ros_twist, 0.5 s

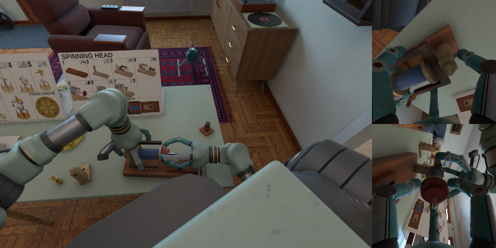R 375 -142 872, 57 82 -7, 33 -15 93, 57, tips 0 -36 146, 32 19 146, -32 18 147. L 437 -55 872, -5 -5 -100, 56 82 -7, 109, tips 0 56 147, 57 -32 147, -57 -33 147. Base. Head -32 52. Camera 88 -42 1429, 52 -33 -79, -54 -84 0

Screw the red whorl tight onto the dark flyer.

right_twist: {linear: {x: 0.000, y: 0.001, z: -0.001}, angular: {x: 0.05, y: 0.04, z: -0.01}}
right_gripper: {position: 0.047}
right_thumb: {thumb_x: 0.000, thumb_y: 0.014, thumb_z: 0.001}
right_index: {index_x: -0.013, index_y: -0.007, index_z: 0.001}
right_middle: {middle_x: -0.004, middle_y: 0.004, middle_z: 0.000}
left_twist: {linear: {x: 0.000, y: 0.000, z: 0.000}, angular: {x: 0.00, y: 0.00, z: 0.00}}
left_gripper: {position: 0.094}
left_thumb: {thumb_x: 0.000, thumb_y: 0.001, thumb_z: 0.002}
left_index: {index_x: 0.000, index_y: 0.000, index_z: 0.000}
left_middle: {middle_x: 0.000, middle_y: 0.000, middle_z: 0.000}
cmd_vel: {linear: {x: 0.000, y: 0.000}, angular: {z: 0.000}}
head: {pan: 0.00, tilt: 0.00}
